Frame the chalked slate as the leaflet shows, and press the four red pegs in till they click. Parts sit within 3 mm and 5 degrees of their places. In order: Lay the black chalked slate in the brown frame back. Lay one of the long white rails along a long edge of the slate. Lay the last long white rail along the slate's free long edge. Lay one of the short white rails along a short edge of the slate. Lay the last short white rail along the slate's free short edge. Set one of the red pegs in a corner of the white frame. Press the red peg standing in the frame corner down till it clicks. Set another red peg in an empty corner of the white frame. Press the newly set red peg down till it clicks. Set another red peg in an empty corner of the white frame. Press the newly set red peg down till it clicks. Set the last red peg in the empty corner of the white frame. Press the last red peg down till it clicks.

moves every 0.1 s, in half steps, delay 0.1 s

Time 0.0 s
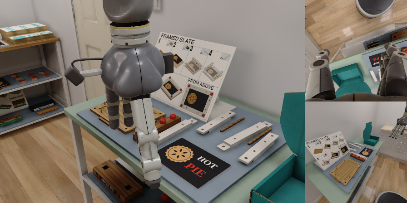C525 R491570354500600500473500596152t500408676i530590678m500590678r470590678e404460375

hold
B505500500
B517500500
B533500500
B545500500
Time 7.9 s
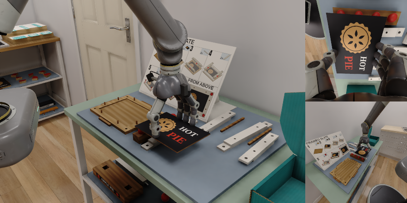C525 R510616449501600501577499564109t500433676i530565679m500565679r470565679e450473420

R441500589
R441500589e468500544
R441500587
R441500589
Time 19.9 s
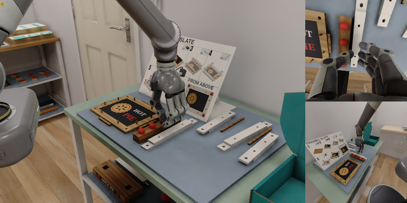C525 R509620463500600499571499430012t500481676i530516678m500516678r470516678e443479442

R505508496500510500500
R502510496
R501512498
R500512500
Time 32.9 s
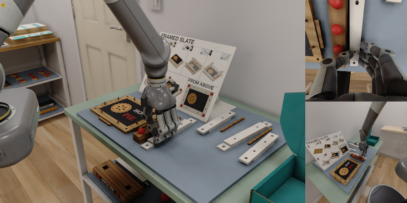C525 R501629455501600499569499427014t500481675i530519678m500518678r470518679e444480442

R501506498t500504501i500495500m500494500r500494500
Rt500498500i500495500m500494500r500499500
Ri500495500m500494500
Rt500506498i500498499m500497499r500497499
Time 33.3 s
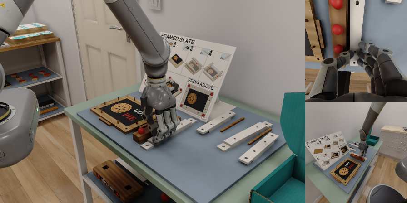C525 R501629455501600499569499427008t500482676i530514678m500514679r470514679e444480441

Rt500517494i500494497m500493497r500492497
Rt500527488i500489494m500488494r500487495
Rt500529486i500486494m500485493r500485494
hold
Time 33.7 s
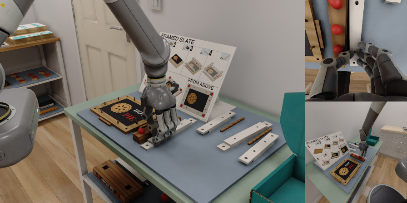C525 R501629455501600499569499427008t500481676i530513678m500513679r470513678e444480442

hold
R501500498
R501492498
R500484500
R498476499
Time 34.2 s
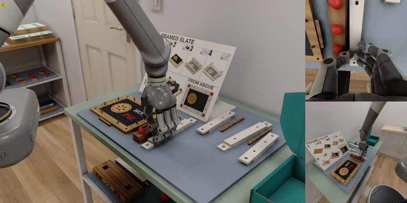C525 R501628454501600499569499427008t500481676i530513678m500513679r470513678e444480441

R500474500
R500474500
R500482500
hold
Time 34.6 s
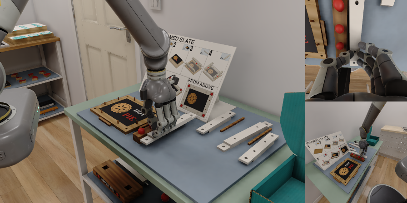C525 R501622455501600499569499427008t500481676i530513678m500513679r470513678e440476439

hold
hold
R500480500
R499462502501498498500
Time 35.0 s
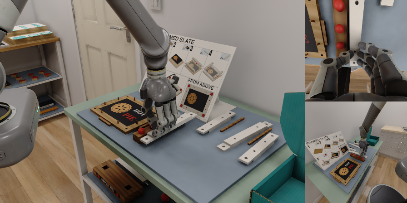C525 R501622454501600499569499427008t500481676i530513678m500513679r470513678e440476439

R489460508501486498500
R478472516500470500500
R465482529499454502500
R451488538499444502500
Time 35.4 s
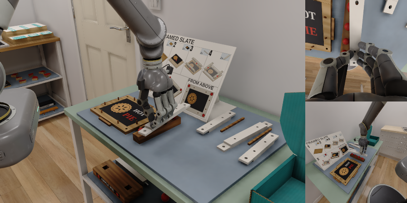C525 R498614457501600499579498439008t500481676i530513678m500513679r470513678e435472436

R444490543500438500500
R440494546500434500500
R439498547500432500500
R439500547499434502500
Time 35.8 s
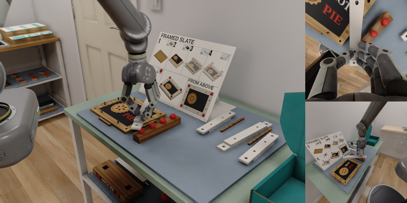C525 R483613468502600500599498490008t500481676i530513678m500513679r470513678e429468433

R438502546499434502500
R439504547502434501500
R444508543502436501500
R448514539500440500500
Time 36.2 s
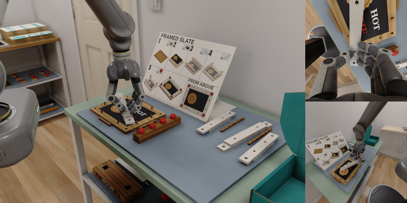C525 R470614478501600500592499540008t500481676i530513678m500513679r470513678e427467434

R459522531500452500500
R473528522502464501500
R486528509501480503500
R497524501
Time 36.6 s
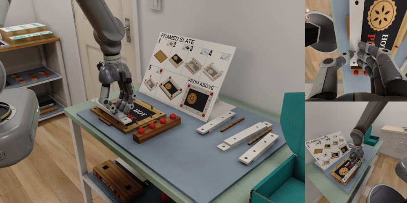C525 R464619483501600500577499564008t500481676i530513678m500513679r470513678e427469437

hold
R500502500
hold
R500500500
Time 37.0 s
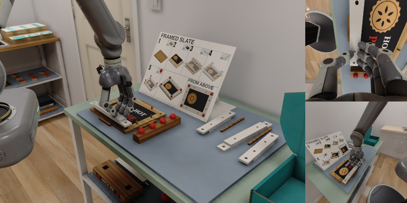C525 R464621483501600500577499564008t500481676i530513678m500513679r470513678e429470439

R500500500501500498500
R500502500
R500504500501498498500
R502508501
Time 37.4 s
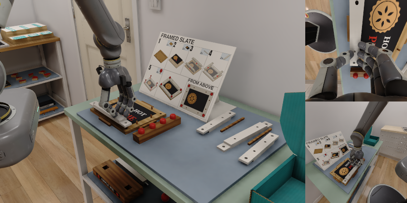C525 R464622483502600501577498564008t500481676i530513678m500513679r470513678e429470439

R500508500
R500506500
R498506499
hold
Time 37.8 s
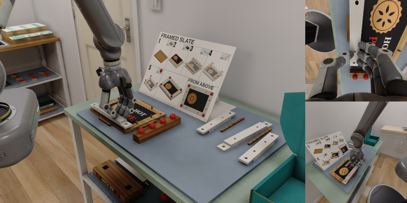C525 R464623484502600501576498565008t500481676i530513678m500513679r470513678e429471440

R497502496
R497506496
R498510499
R498512499
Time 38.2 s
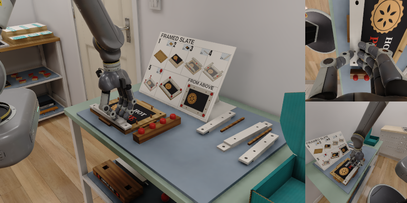C525 R463625483502600501576498564008t500482676i530513678m500513679r470513679e430472441

R500510500
hold
R500504500
hold
hold
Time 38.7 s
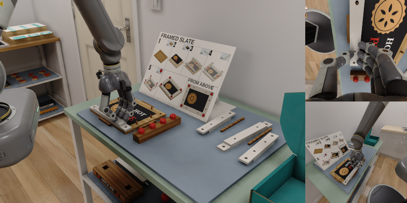C525 R463626483502600501576498565008t500482676i530513678m500513679r470513679e430473441

R500500500
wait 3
Rt500528486m500485493
Rt500520491i500491496m500491496r500490496
Rt500507497i500500498m500500498r500500498
Rt500498499i500505499m500505499r500505499
Rt500497500i500506500m500506500r500506500
Rt500495500m500506500r500506500
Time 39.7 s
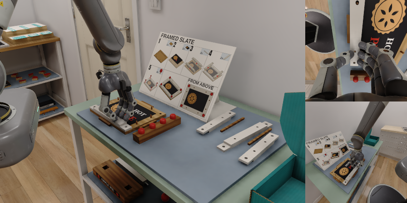C525 R463626483502600501576498565009t500482675i530515677m500515678r470515678e430473441

R500496500t500498501i500502501m500502501r500502501
R500478500t500499501
R504464497500498500500m500499500r500499500
R522466493500488500500i500499500
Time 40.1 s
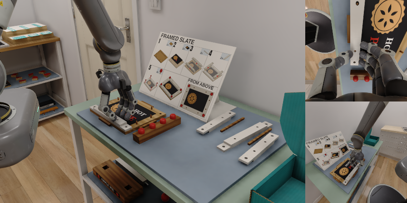C525 R463624483502600501576498565017t500479676i530519678m500520679r470519678e430471440

R546478490500476500500
R571488485499468502500
R589494481499464502500
R599496479500464500500
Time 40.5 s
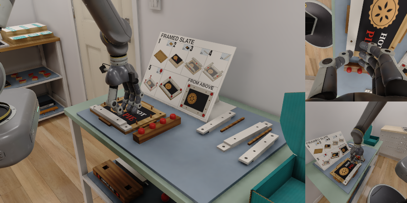C525 R475618481501600501562498578016t500479676i530518678m500519678r470519678e437471434

R604498477500464500500
R605500476500464500500
R607500477500464500500
R606500478501462498500
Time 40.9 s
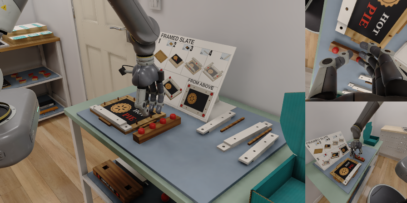C525 R498618476501600501538498592016t500479676i530518678m500519678r470519678e450477429

R604500477501462498500
R604500477500464500500
R607500477500464500500
R606500478501464498500
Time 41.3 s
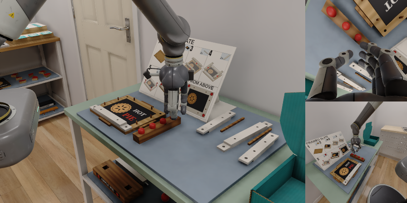C525 R521618471500600501510499599016t500479676i530518678m500519678r470519678e463485424

R605500476501464498500
R604500477501464498500
R607502477501464498500
R606502478500462500500
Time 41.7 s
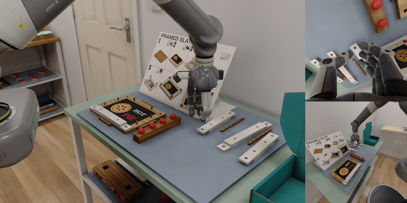C525 R544618466500600502483498598016t500479676i530518678m500519678r470519678e476498420

R603502479500462500500
R598504481501464498500
R589506481499466497500
R571512485499468497500
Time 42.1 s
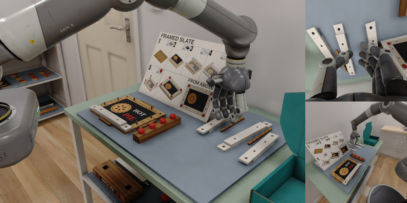C525 R566618461498600501456498590016t500479676i530518678m500519678r470519678e486517419

R552518491501474498500
R528526494501486498500
R510528498
R502518501
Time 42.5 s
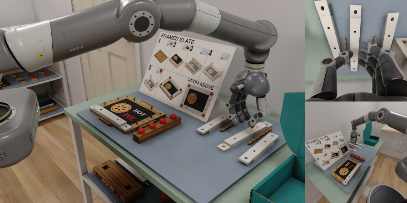C525 R576622459498600501442498582016t500479676i530518678m500519678r470519678e489528420

R499506502499500497500
hold
hold
R498506499
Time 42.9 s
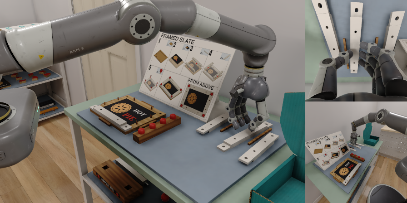C525 R576625459499600501442499582016t500479676i530518678m500519678r470519678e489528420

R498512499
R498516499
R498520499
R500518500
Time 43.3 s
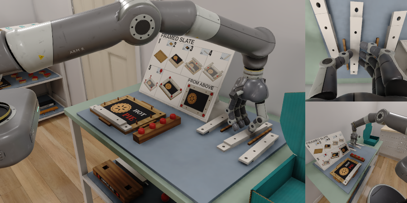C525 R575627459499600501442499582016t500479676i530518678m500519678r470519678e489530420

R500512500t500505500i500495500m500496500r500496500
R499506502t500506500i500494500m500495500r500495500
Ri500494500m500495500r500495500
Rt500506500i500494500m500495500r500495500
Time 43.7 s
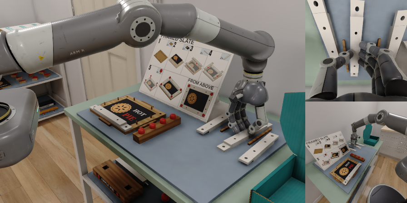C525 R576629458500600501442499582011t500481676i530516679m500516678r470516678e490530420

Rt500501500i500493500m500495500r500499500
Rt500502499i500498499m500499499
Rt500512495i500493497m500494498r500494498
R500500500t500523489i500489494m500490495r500489495
Rt500530485i500484493m500485494r500485494
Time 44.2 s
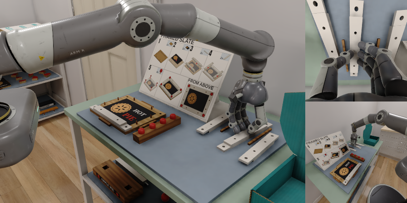C525 R575629459500600501442499582008t500482677i530513679m500514679r470514678e490530420

hold
R500500500
hold
Rt500524488i500487494m500488495r500488495
Rt500511494i500496497m500497497r500496497
Rt500499498i500504498m500503499r500503499
Rt500497499i500505499m500505499r500505499
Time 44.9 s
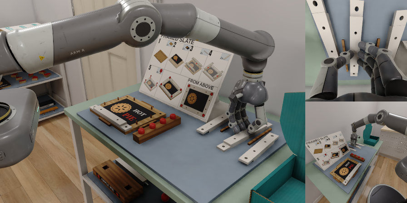C525 R575629459500600501442499582008t500483676i530514679m500514678r470514678e490530420

Rt500496500i500505500m500505500r500505500
Ri500503501m500503501r500503501
R500494500
R500490500
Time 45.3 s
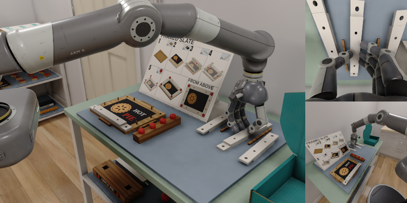C525 R576628459500600501442499582016t500479676i530519678m500519678r470519678e490530420

R498484499r500499500
R498480499i500499500
R500476500
R500478500
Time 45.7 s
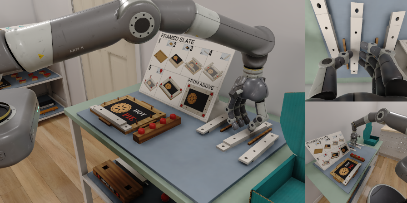C525 R575625459500600501442499582017t500479676i530519678m500519678r470519678e489528420

R500484500
hold
hold
hold
R501478498
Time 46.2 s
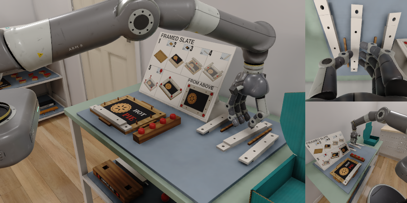C525 R575622459500600501442499582017t500479676i530518678m500519678r470518678e489526420

R500464500
R500484500
R499522502
R501538503
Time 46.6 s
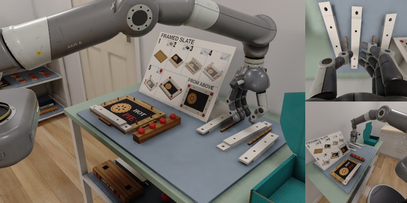C525 R575619459500600501442499582017t500479676i530518678m500519678r470518678e488525420

R500534500
R500518500
hold
hold
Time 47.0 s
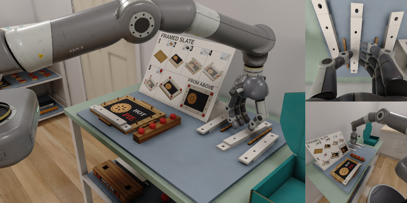C525 R575625459499600501442499582017t500479676i530518678m500519678r470518678e489528420

hold
R498504499
R498512499
R498518499
R500520500
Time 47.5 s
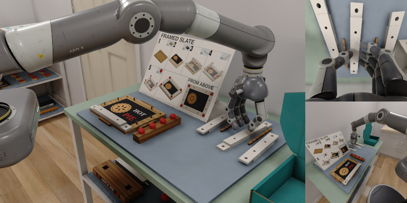C525 R575626459500600501442499582017t500479676i530518678m500519678r470518678e489528420

R500516500
R500512500t500504501i500495500m500495500r500495500
R499506502m500494500
Rt500504501i500494500m500494500r500494500
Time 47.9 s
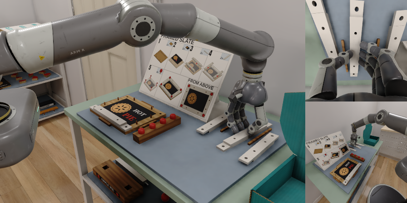C525 R575629459500600501442499582015t500480676i530518678m500518679r470518678e490530420

Rt500506500i500494500m500494500r500494500
Rt500506500i500498500m500494500r500499500
R497508501t500502499i500498499m500498499r500498499
Rt500512495i500493497m500493497r500493497
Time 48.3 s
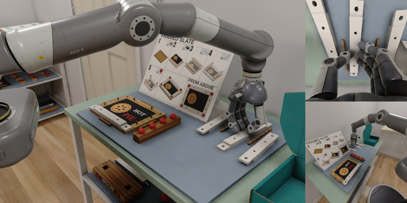C525 R575629459500600501442499582008t500482677i530513679m500513680r470513679e489529420

R502500501500500500500t500522489i500488495m500488494r500488495
Rt500529485i500484493m500484493r500484493
R500500500
hold
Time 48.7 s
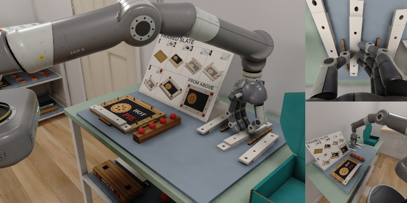C525 R575629459500600501442500582008t500482677i530513679m500513679r470513679e489530420

hold
Rt500524488i500488494m500488494r500488494
Rt500511494i500497497m500497497r500496497
Rt500500498i500504499m500504499r500504499
Rt500497500i500505500m500505500r500505500
Rt500496500i500505500m500505500r500505500
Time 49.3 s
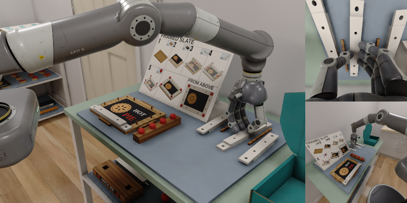C525 R575629459500600501442500582009t500483675i530515678m500515678r470515678e489529420

Ri500503500m500503500r500503500
Rt500499500i500501500r500501500
hold
R500496500
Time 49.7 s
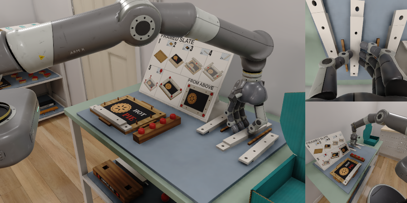C525 R575629459500600501442499582016t500479676i530519678m500519678r470519678e489529420

R498490499
R498482499499500502500
R498478499
R500480500
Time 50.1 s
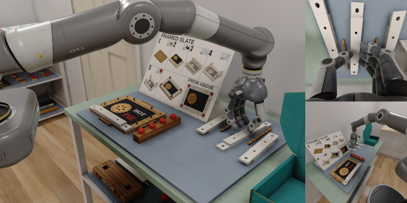C525 R575626459500600500442499582016t500479676i530519678m500519678r470519678e489528420

R500478500
R500484500
hold
hold
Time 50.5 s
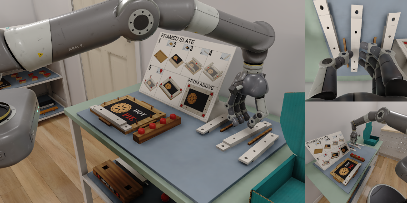C525 R575622459499600500442499582016t500479676i530519678m500519678r470519678e489526420

R501478498
R500462500
R500484500
R499522502
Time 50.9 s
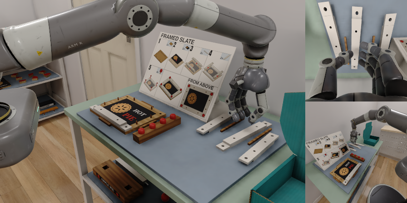C525 R575617459500600500442499582016t500479676i530519678m500519678r470519678e488524420

R501538503
R499534502
R498518499501500498500
hold
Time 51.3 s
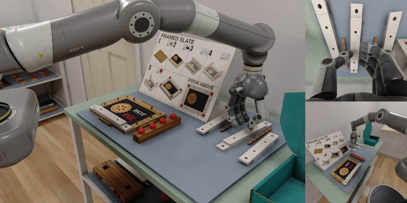C525 R575625459500600500442499582016t500479676i530519678m500519678r470519678e489527420

hold
R500500500
hold
R500506500
R499510502
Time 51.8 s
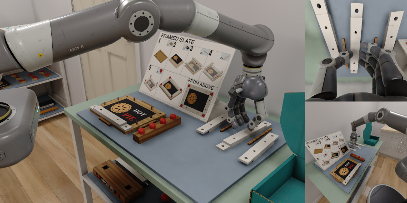C525 R575625459500600501442499582016t500479676i530519678m500519678r470519678e489527420

R501518503
R500520500
R500518500
R500512500502500501500
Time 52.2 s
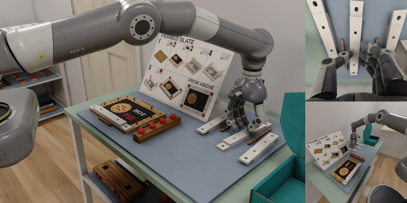C525 R575628460500600501442499582016t500479676i530519678m500519678r470519678e489529421

hold
hold
Rt500503500i500496500m500496500r500496500
Rt500504500i500495500m500495500r500495500
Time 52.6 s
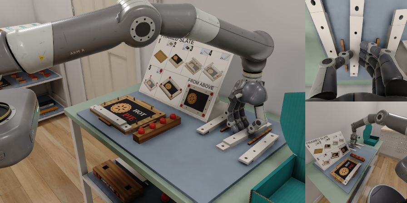C525 R575629459500600501442499582015t500480675i530519678m500519678r470519678e489530420

R496506503i500495500m500495500r500495500
Rt500504500i500495500m500495500r500495500
Rt500499500i500495500m500495500r500495500
Ri500495500m500495500r500499500
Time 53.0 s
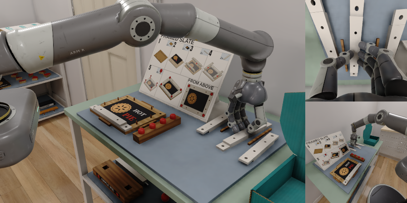C525 R575629459500600501442499582009t500482676i530514678m500514678r470514678e489530420

Ri500494500m500499500r500501500
Rt500505499i500497499m500497499r500497499
Rt500516494i500493497m500492497r500491497
Rt500525488i500488494m500487494r500486494
Rt500528486i500485493m500485493r500485494
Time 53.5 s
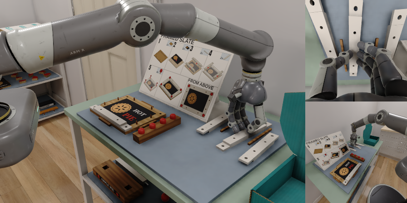C525 R575629460500600501442499582008t500480676i530511679m500511678r470512678e489530420

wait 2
R500488500
R498466499499502502500
R490440502500510500500
R475428505500522500500
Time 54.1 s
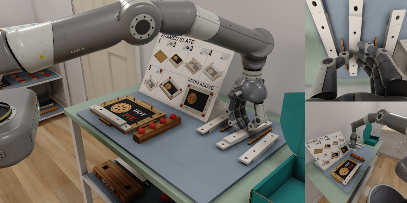C525 R575626460499600501443499582008t500480676i530511679m500511679r470512678e489528420

R452436511500538500500
R427456519500550500500
R408476525499556502500
R399490529499560502500
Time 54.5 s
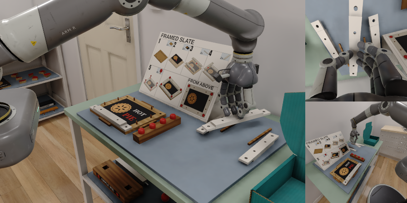C525 R565613462500600502467499594008t500480676i530511679m500511679r470512678e482509419

R399498538499556502500
R401498548499550502500
R407498558500544500500
R413498563500538500500
